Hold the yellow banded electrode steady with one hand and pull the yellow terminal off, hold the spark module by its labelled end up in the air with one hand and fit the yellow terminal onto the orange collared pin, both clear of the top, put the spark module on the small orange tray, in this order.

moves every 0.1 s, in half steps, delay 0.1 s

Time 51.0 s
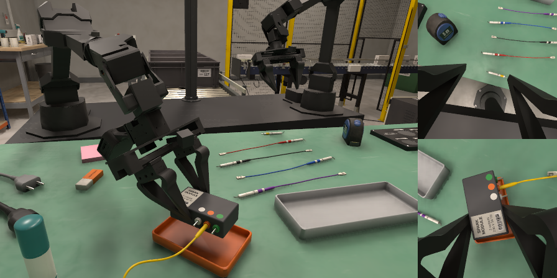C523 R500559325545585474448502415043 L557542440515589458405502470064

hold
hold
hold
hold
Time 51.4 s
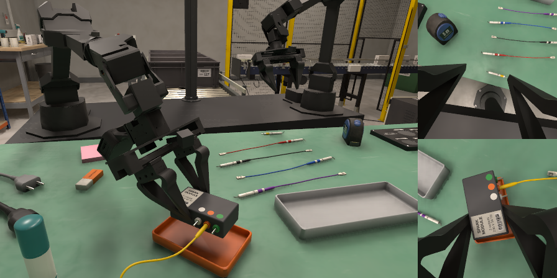C523 R500559325545585474448502415043 L557542440515589458405502470064

hold
hold
hold
hold
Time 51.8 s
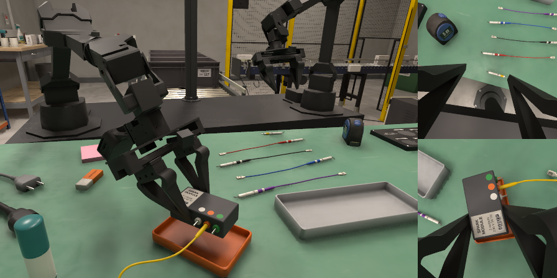C523 R500559325545585474448502415043 L557542440515589458405502470064

hold
hold
hold
hold
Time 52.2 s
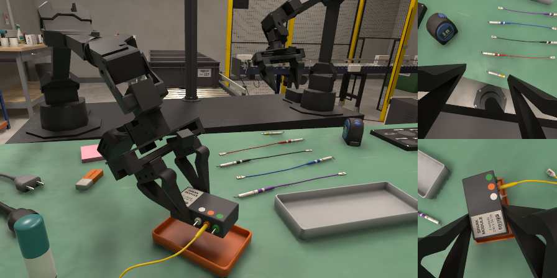C523 R500559325545585474448502415043 L557542440515589458405502470064

hold
hold
hold
hold
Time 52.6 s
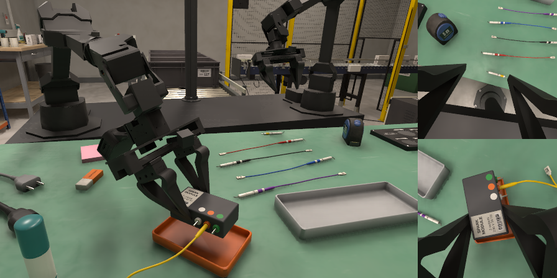C523 R500559325545585474448502415043 L557542440515589458405502470064

hold
hold
hold
hold
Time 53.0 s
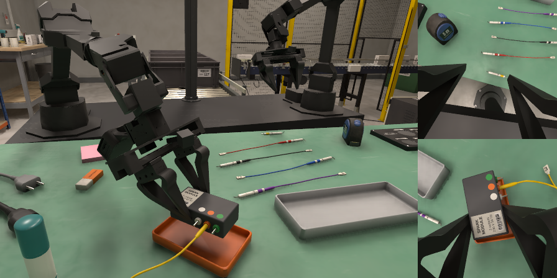C523 R500559325545585474448502415043 L557542440515589458405502470064

hold
hold
hold
hold
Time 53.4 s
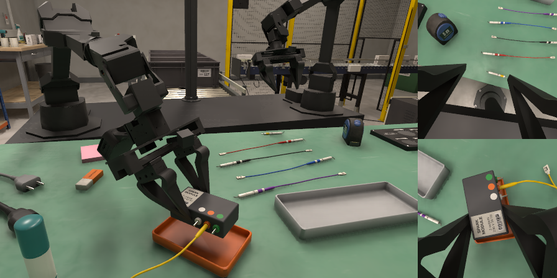C523 R500559325545585474448502415043 L557542440515589458405502470064

R506468496492500493500
R508470499
R506500500494502496500
R506522502496502500500
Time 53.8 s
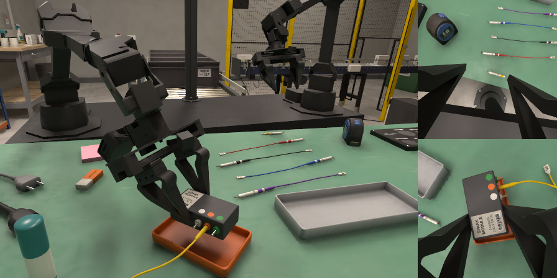C523 R500561325545585474448502415043 L557542440515589458405502470064

R506528502496502500500
R506526502
R506518500498502500500
R504504498
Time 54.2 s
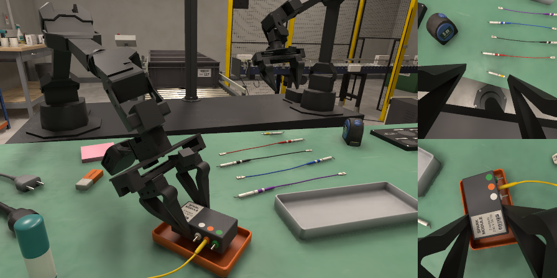C523 R500567326544585473447501415043 L557542440515589458405502470064

R504494498
R504492498496500498510
R504492498496500498508
hold
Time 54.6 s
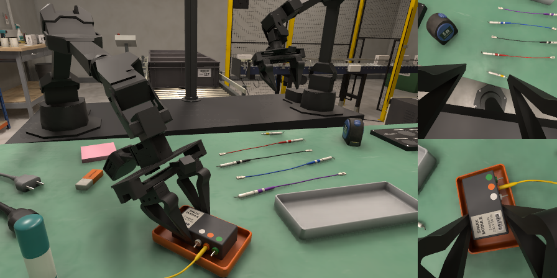C523 R501568325544585473446501416045 L557542440515589458405502470064

hold
R504486498498500498500
hold
hold
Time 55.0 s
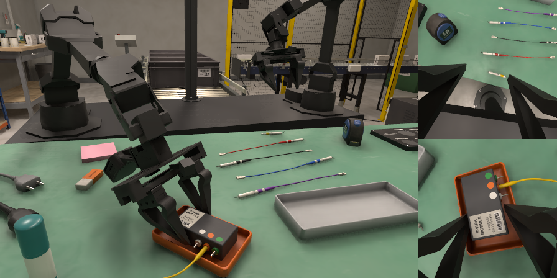C523 R500569325544585472446500416051 L557542440515589458405502470064

hold
hold
R500452500496500496500
R492418501492500493505
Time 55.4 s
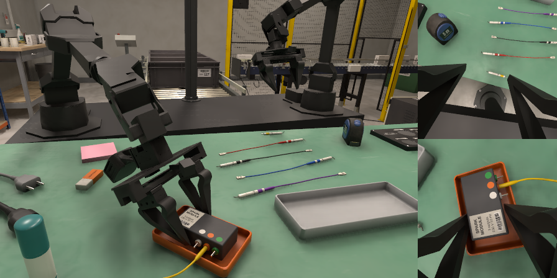C523 R500569325544585472446500416051 L557542440515589458405502470064

R477376511493500491500
R463334516491500491508
R452314523
R446320527492502493500
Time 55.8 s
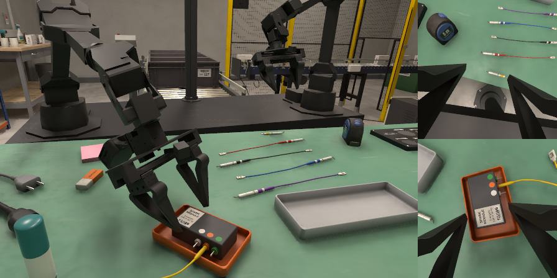C523 R498561328544585473447501415064 L557542440515589458405502470064

R454348523
R467380518
R481416511
R490440507
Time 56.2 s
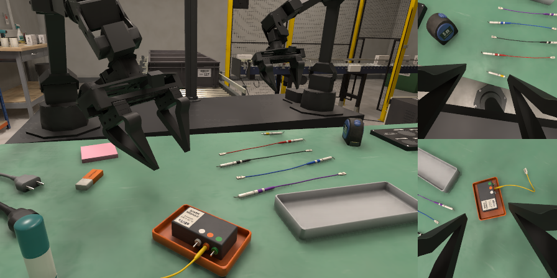C523 R490541331545585472446500416064 L557542440515589458405502470064

hold
hold
hold
hold
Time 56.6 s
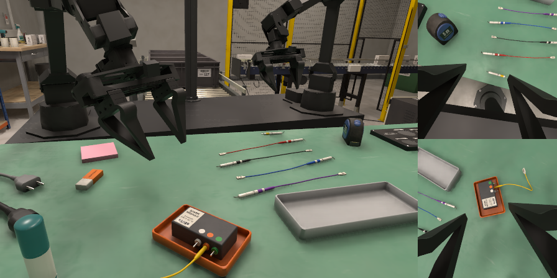C523 R490541332545585472446500416064 L557542440515589458405502470064

hold
hold
hold
hold
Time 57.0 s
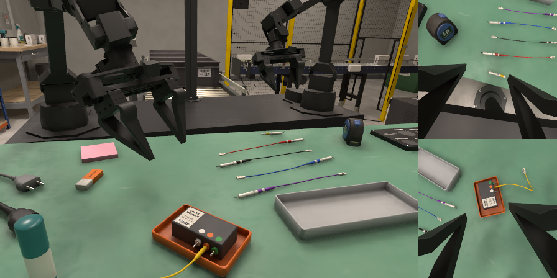C523 R490541332545585472446500416064 L557542440515589458405502470064

hold
hold
hold
hold
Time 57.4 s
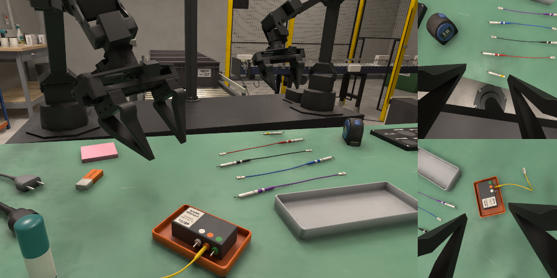C523 R490541332545585472446500416064 L557542440515589458405502470064

done
